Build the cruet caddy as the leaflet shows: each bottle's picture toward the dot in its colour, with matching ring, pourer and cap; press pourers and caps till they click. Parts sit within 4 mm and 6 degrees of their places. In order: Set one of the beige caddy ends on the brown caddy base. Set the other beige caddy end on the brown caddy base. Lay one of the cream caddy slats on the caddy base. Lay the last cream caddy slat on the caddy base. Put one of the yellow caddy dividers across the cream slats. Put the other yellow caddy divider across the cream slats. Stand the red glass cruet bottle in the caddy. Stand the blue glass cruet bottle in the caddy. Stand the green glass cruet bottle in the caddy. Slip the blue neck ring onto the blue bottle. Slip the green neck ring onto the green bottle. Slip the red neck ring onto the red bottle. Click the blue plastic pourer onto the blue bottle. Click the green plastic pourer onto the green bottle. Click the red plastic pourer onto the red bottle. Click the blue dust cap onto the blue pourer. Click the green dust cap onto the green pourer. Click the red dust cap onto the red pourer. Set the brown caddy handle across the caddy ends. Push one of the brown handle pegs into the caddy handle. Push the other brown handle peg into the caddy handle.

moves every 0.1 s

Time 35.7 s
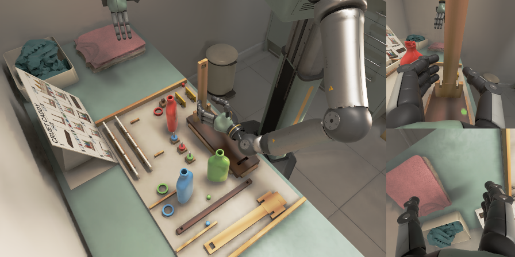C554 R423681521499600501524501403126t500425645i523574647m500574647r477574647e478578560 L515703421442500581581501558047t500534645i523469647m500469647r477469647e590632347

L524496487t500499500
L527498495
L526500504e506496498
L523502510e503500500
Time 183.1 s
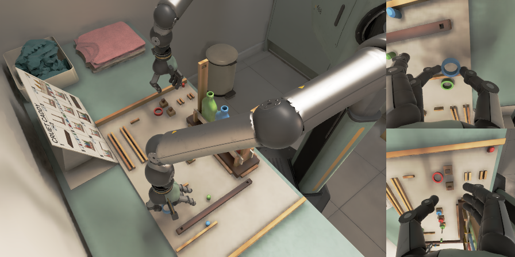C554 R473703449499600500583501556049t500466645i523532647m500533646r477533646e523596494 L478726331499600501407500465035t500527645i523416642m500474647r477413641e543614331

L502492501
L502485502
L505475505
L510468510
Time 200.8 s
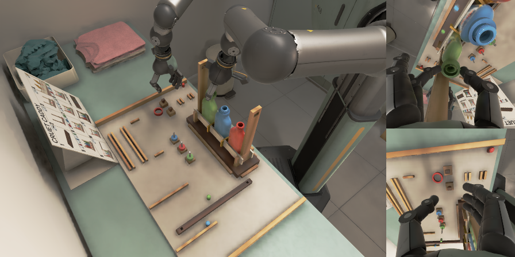C554 R473703449499600500583501556049t500466645i523532647m500533646r477533646e523596494 L516686422479597512460502408034t500527645i523416642m500475647r477416642e536586348

L501504500
L501504501
L502504501
L502504500
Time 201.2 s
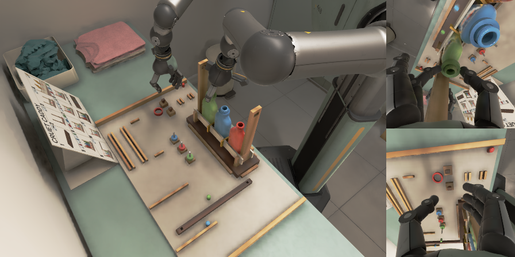C554 R473703449499600500583501556049t500466645i523532647m500533646r477533646e523596494 L516688422479597512460502408034t500527645i523416642m500475647r477416642e536587349

L501504500
L501504501
L501504501
L501504500
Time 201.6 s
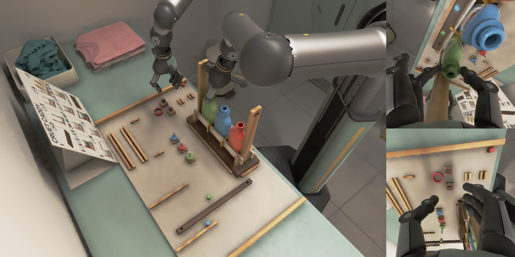C554 R473703449499600500583501556049t500466645i523532647m500533646r477533646e523596494 L516690423479597512460502408034t500527645i523416642m500475647r477416642e535589349

L501503500
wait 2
Ri500501500
Rt500494502i500510502m500506502r500511502
Rt500480504i500530501m500519503r500529502
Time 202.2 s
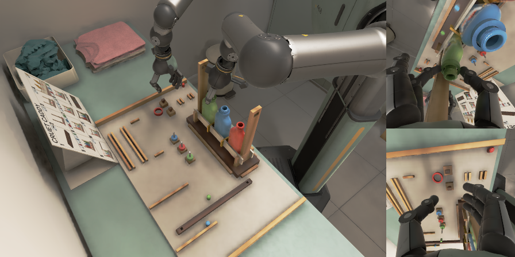C554 R473703449499600500583501556051t500465645i523534647m500534647r477535647e523596494 L516691423479597512460502408034t500527645i523416642m500475647r477416642e535589349

Rt500467502i500553492m500532502r500548496
Rt500468499i500558481m500534498r500555483
Rt500473496r500536485
hold
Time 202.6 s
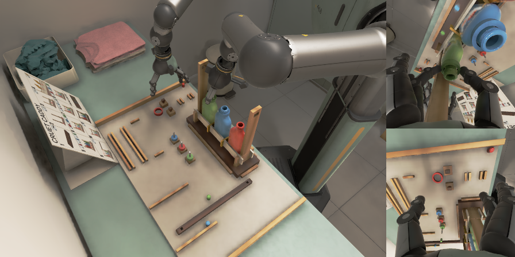C554 R473703449499600500583501556120t500432647i523595635m500570648r477591638e523596494 L516691423479597512460502408034t500527645i523416642m500475647r477416642e535589349

Ri500508494m500504499r500509493
Rt500497499r500507495
Rt500501500m500498500r500506495 Lt500496499m500506499
R500500500500504501500t500505500m500494500 Lt500499500m500502500
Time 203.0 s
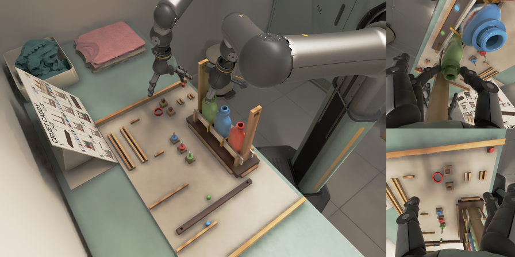C554 R473703449499600500583501556126t500425645i523603629m500574647r477601631e523596494 L516691423479597512460502408034t500527645i523416642m500475647r477416642e535589349

R499502500500508501500t500508500m500491500 L501501500t500501500m500499500
R498504499499513502500t500510500m500490500r500502498
R497506498498519502500t500510500m500490500 Lt500501500m500499500
R495507498497524502500t500509499m500490499 Lt500501500m500499500
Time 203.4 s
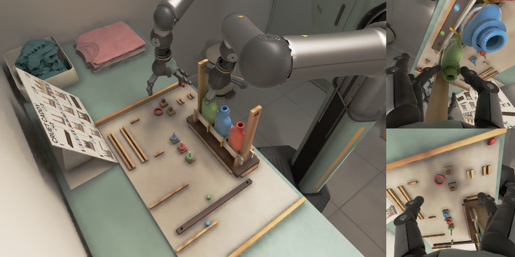C554 R472705449497600499592503538108t500436646i523603629m500561647r477599633e523599495 L516691422479597512460502408037t500528645i523416642m500473647r477416642e535589349

R495508499496527503500t500507499m500489499 Lt500503500m500497500
R495509498496528503500t500506500m500489500 Lt500507500i500494496m500494500r500494497
R494509497495529503500t500506500m500489500 L502498501i500488492r500488493
R494509497495529502500t500507500m500489501 L502494500i500487491r500486491
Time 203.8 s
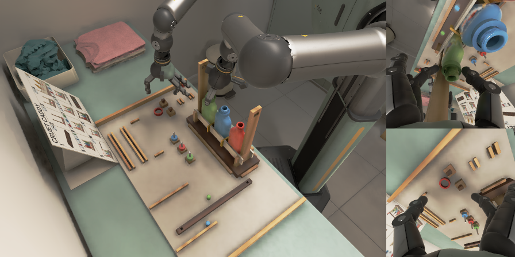C554 R468709448491599495600509496087t500443645i523603629m500548647r477599632e523605498 L516691423479597512460502408047t500533645i523411639m500468647r477411639e535589349

R494509498494529502500t500508500m500489500 L501489500i500488491r500489492
R495509497494528502500t500509500m500495500 L501480499r500492494
R494508498494528502500t500509500m500496500 L501472499i500495496r500495496
R494508498493529501500t500509500m500498500 L501467494i500497498e508476493
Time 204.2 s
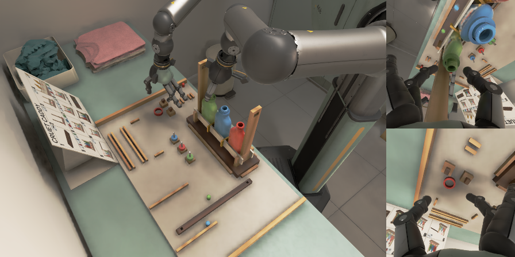C554 R466713446486599492591509459071t500451645i523603629m500539647r477599632e524612500 L516685423479597512460502408050t500535645i523400631m500467647r477399631e536585348

R495509498493528501500t500509500 L501465487i500498498r500499499e511476486
R495511498493524501500t500500499i500499501m500494499 L502472476
R496512497494521500500t500510499i500496504m500480496r500501499 L501482463
R498513498496516500500t500501500i500499500m500501500r500503497 L500493451499499499500
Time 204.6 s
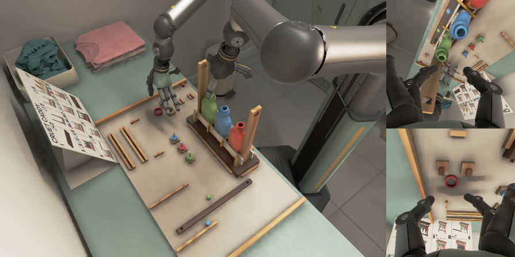C554 R462718446481597488564503423055t500458645i523602630m500531646r477599632e526619501 L516671413479597512460502409050t500535645i523398629m500467647r477399631e543577336

R499512498497510501500t500503500m500501501 L500500444r500498498
R499509499i500502498m500510502 L501502441i500500501e533506453
R501505501 L501500441499500499500e537505454
R502502501500500500500m500504500 L500498443499500498500i500500501e536507461
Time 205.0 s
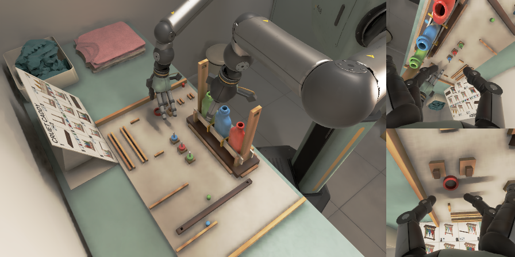C554 R461723445479597487557502418056t500461645i523602629m500534647r477598633e526623501 L516672390480597511460502408050t500535645i523397629m500467647r477399631e557579315

L498499444498500497500e533507468
R501499500 L495505448498500496500e526508477
L492513451497500496500i500499499
L489523456497500495500i500498498
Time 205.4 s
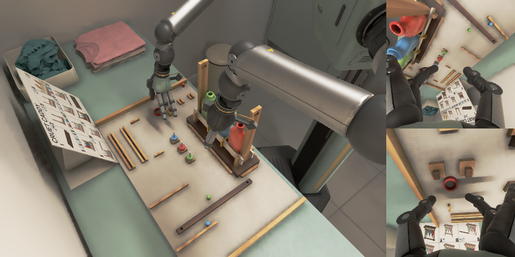C554 R462723445479597487557502418059t500461645i523603629m500537647r477598633e526623501 L514673366484598510460503408050t500535645i523399631m500467647r477399631e570583304

L486531459497500495500
L485537460497500495500
L486538461497500495500e488513506
L486537462497500495500e485510509
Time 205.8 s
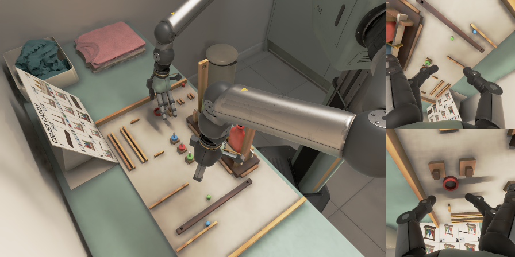C554 R461723445479597487557502418059t500461645i523602629m500537647r477598633e526623501 L507690345493600506460503408050t500535645i523399631m500467647r477399631e568590303

L487534464497500496500e484513510
L489527470498500497500
L492519477498499498500
L496511485
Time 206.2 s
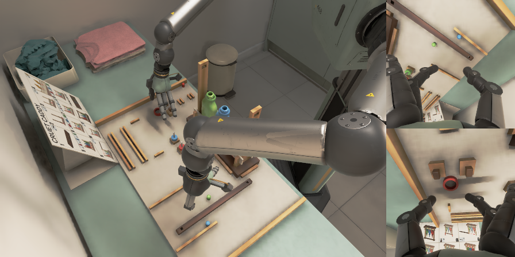C554 R461723445479597487557502418059t500461645i523602629m500537647r477598633e526623501 L502703330499600503460502408050t500535645i523399631m500467647r477399631e563594307

L499504492499500500500
L501500497
L501499500500500500500
hold
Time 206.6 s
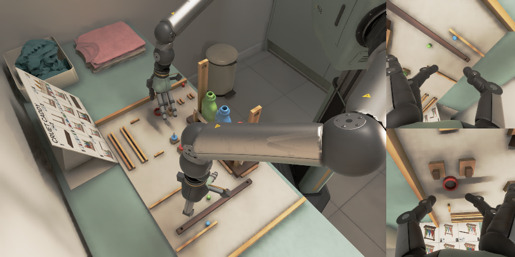C554 R462723445479597487557502418059t500461645i523602629m500537647r477598633e526623501 L501705327499600502460502408050t500535645i523399631m500467647r477399631e563595307

hold
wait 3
L501498502
hold
L501499502
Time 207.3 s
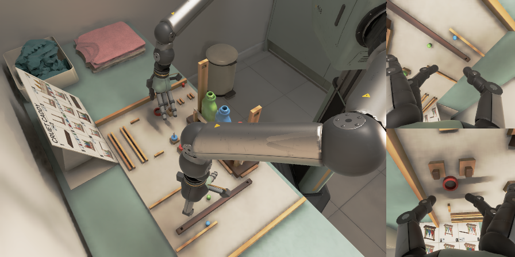C554 R461723445479597487557502418059t500461645i523602629m500537647r477598633e526623501 L501705328499600502460502408050t500535645i523399631m500467647r477399631e563595307

hold
hold
R502503501t500504500m500496500r500504496
R502508502t500501500m500498500
R502514502t500505499i500498502m500492499r500503497
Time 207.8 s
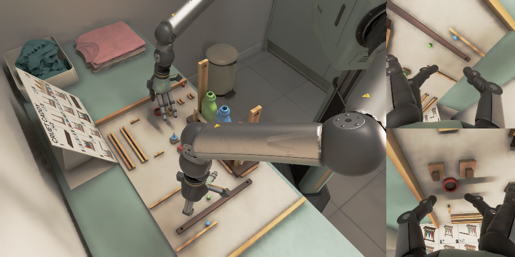C554 R462725445479597487557502418055t500462645i523602629m500535647r477598633e527624500 L501705328499600502460502408050t500535645i523399631m500467647r477399631e563595307

R501518502t500502500i500501500m500498500r500504496
R502519501500499500500t500503500i500500501m500497500
R501515501t500507500i500497503m500492499r500502498
R502510501t500502500i500499500m500497500r500505496
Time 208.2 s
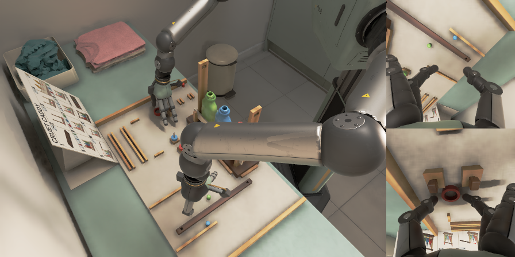C554 R462733445480597487558501418047t500466645i523602630m500530646r477597634e528628497 L501705328499600502460502408050t500535645i523399631m500467647r477399631e563595307

R501505502t500505500i500501499m500496500
Rt500506500m500496501
Rt500510500
Rt500505500m500495500
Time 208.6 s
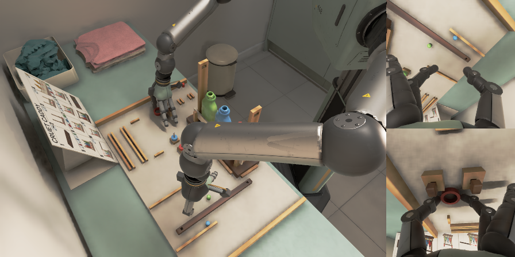C554 R462734445480597487558501418039t500471645i523602629m500527647r477601631e528629496 L501705328499600502460502408050t500535645i523399631m500467647r477399631e563595307

R501501502t500499500m500498500
Rt500503499i500498502m500491498r500500499
R501500502t500507498i500494505m500486496r500497503
R501497502t500511497m500482495r500494505
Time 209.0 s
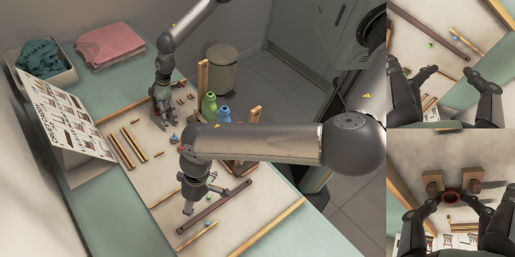C554 R462734445480597487558501418036t500472645i523602630m500526647r477600631e528629496 L501705328499600502460502408050t500535645i523399631m500467647r477399631e563595307

R501491502i500494505m500484495r500493505
R502484501i500494505m500486496r500493505e496489502
R502481501t500507499i500494505m500492498r500493505
R502483500t500505499i500494504m500493499r500493504
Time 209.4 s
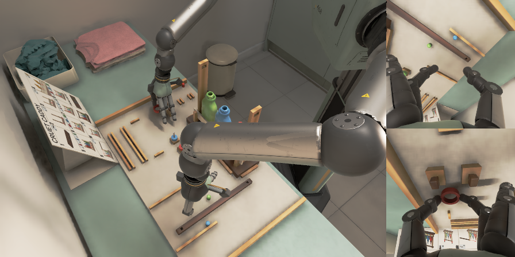C554 R462730445479597487558502418034t500473645i523595636m500524646r477592637e527625499 L501705328499600502460502408050t500535645i523399631m500467647r477399631e563595307

R501488501i500498502r500495503
R501493501
Ri500499501m500492498r500497501
hold
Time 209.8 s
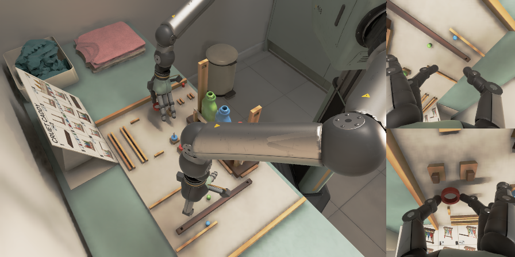C554 R462726445479597487558502418035t500473645i523591639m500525647r477586641e526623500 L501705328499600502460502408050t500535645i523399631m500467647r477399631e563595307

Ri500499500
R501498501i500502499
R501493501500497499500
R502486499501493499500
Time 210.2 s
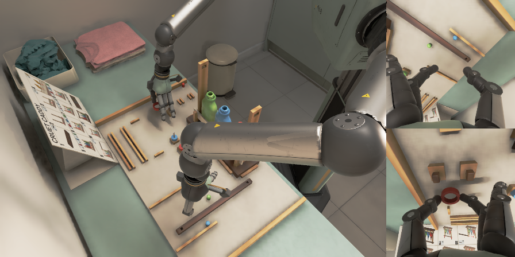C554 R462725445480597487559501419035t500473645i523589640m500525647r477584642e526623500 L501705328499600502460502408050t500535645i523399631m500467647r477399631e563595307

R504477493501489499500
R507470486501485499500
R511465476502481498500
R515463467502479498500m500491497
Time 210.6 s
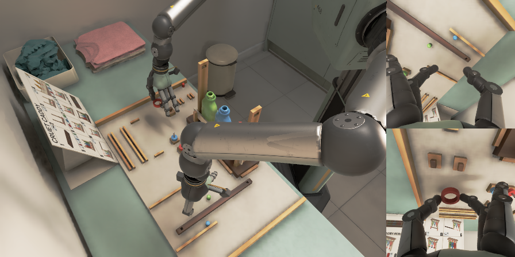C554 R464715440484598486572502431035t500473645i523590639m500525647r477584642e524615497 L501705328499600502460502408050t500535645i523399631m500467647r477399631e563595307

R518463460501478498500
R520465457501479498500i500501499m500492498r500499501
R520465456501479499500t500506499
R520465455500479499500t500505499i500502498
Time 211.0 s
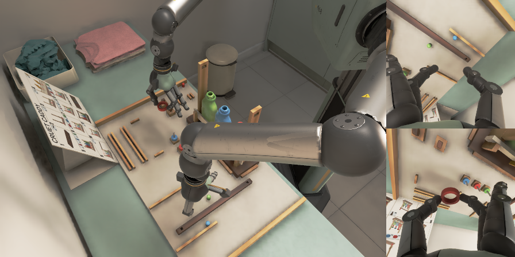C554 R472697419493598484592501462035t500473645i523589640m500525647r477583642e523605485 L501705328499600502460502408050t500535645i523399631m500467647r477399631e563595307

R522466457499480499500r500501500
R524466460499480499500
R530469468499481499500
R537472476499482499500
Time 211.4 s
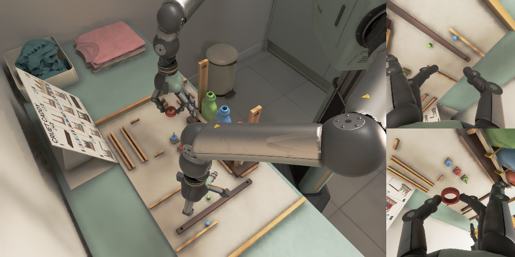C554 R482683402499598481600499491035t500473645i523587641m500525647r477585642e525597474 L501705328499600502460502408050t500535645i523399631m500467647r477399631e563595307

R545474486499483499500e501482502
R551476493498484499500e499484513
R555480498498486499500t500506499e499487514
R556484498499487499500t500507498i500504497m500490497r500499500e501483509
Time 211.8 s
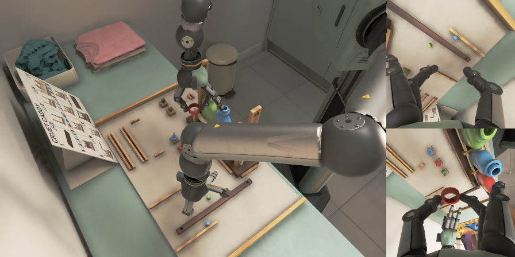C554 R503673397505598480599498515035t500473645i523587641m500525647r477585642e525589479 L501705328499600502460502408050t500535645i523399631m500467647r477399631e563595307

R556492495499489499500t500508498i500503498m500488497r500498501e501489504
R555501491499492499500t500509497m500486496r500497501e500500498
R552510488499495498500t500508498i500502498m500488497r500496502e500509491
R547516487499496499500t500505499i500503498m500493498
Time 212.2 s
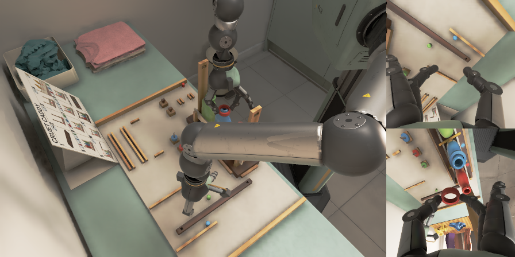C554 R527673392508598479596498528034t500473645i523587641m500525647r477581644e525588479 L501705328499600502460502408050t500535645i523399631m500467647r477399631e563595307

R537518490499497499500i500504497r500500499
R527515493499497499500r500502499
R516511496500497500500i500505496m500492498r500503498
R508507499500497500500
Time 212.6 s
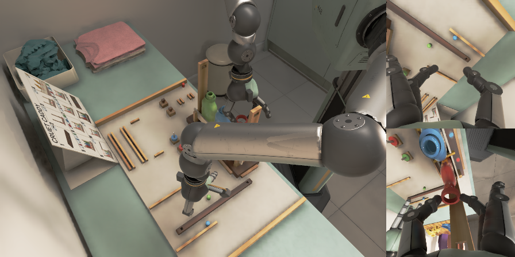C554 R539680388510597479594498533035t500473645i523587642m500525647r477582643e525593474 L501705328499600502460502408050t500535645i523399631m500467647r477399631e563595307

hold
R501500501
Rr500502500
hold
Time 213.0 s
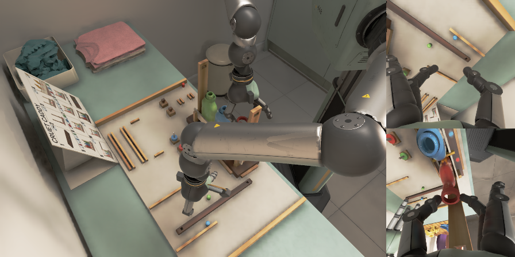C554 R539681388510597479594497534035t500473645i523587641m500525647r477584642e525593474 L501705328499600502460502408050t500535645i523399631m500467647r477399631e563595307

hold
R500500502499500501500
R499501502i500506496r500501499
R499502502500500501500
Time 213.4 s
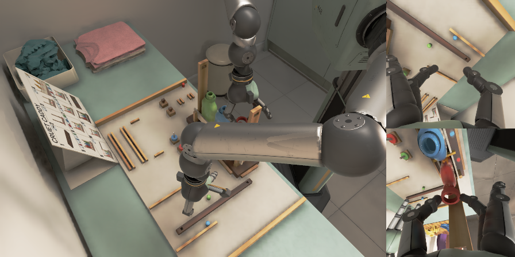C554 R539682388509597479594498534035t500473645i523588641m500525647r477585642e525593474 L501705328499600502460502408050t500535645i523399631m500467647r477399631e563595307

R499502502500500502500
R499503502r500499500
R500504502
R501504501
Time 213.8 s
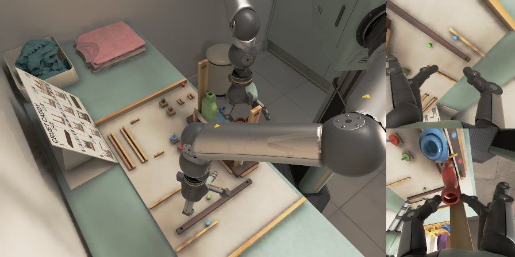C554 R538683388508597479594500534035t500473645i523591638m500525647r477584642e525594474 L501705328499600502460502408050t500535645i523399631m500467647r477399631e563595307

R501504501
R501504501
R502504501
R502504501
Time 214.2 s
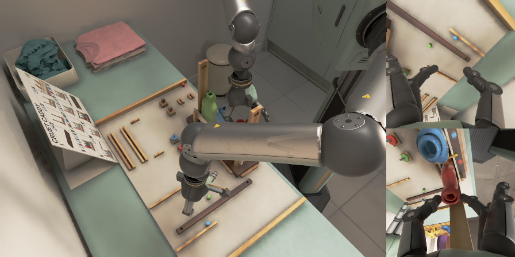C554 R538686388508597479594500534035t500473645i523591638m500525647r477584642e525595474 L501705328499600502460502408050t500535645i523399631m500467647r477399631e563595307

R501504501
R500504501
R501504501
R501504501
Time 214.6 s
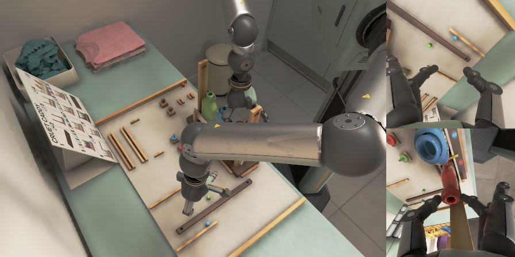C554 R538687388508597479594500534035t500473645i523591638m500525647r477584642e525597474 L501705328499600502460502408050t500535645i523399631m500467647r477399631e563595307

R501504502
R502504502
R502504501
R501504501
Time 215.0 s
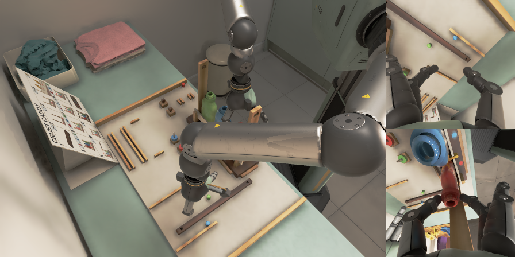C554 R538690388508597479594500534035t500473645i523591638m500525647r477584642e525598474 L501705328499600502460502408050t500535645i523399631m500467647r477399631e563595307

R501503501
R501502501
R501499501t500506499i500500499m500491498r500499501
Rt500507498i500499500m500490497r500497502
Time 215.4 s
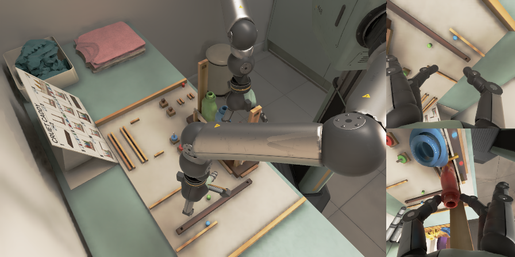C554 R538690388508597479594500534034t500473645i523590639m500525647r477584642e525598474 L501705328499600502460502408050t500535645i523399631m500467647r477399631e563595307

Ri500499501r500496502
Rr500496502
Ri500502499r500496502
hold
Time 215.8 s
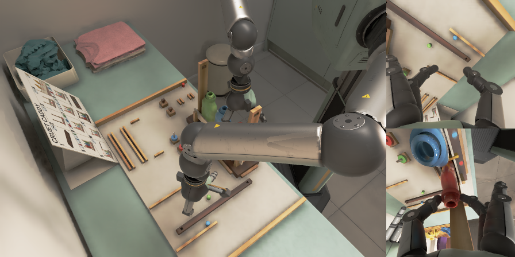C554 R538690388508597479594500534034t500473645i523588640m500525646r477579645e525598473 L501705328499600502460502408050t500535645i523399631m500467647r477399631e563595307

Rt500505499m500492499r500499500 L501499502t500498500i500498498m500502500r500498498
R501500501t500502500i500499500m500497500r500501499 L499499508500502500500m500503499
Rt500499500m500501500r500502499 L497500516500505500500t500494499i500499499m500508498r500499499
R501500502 L493501528500508499500t500497500i500498498m500502500r500498498
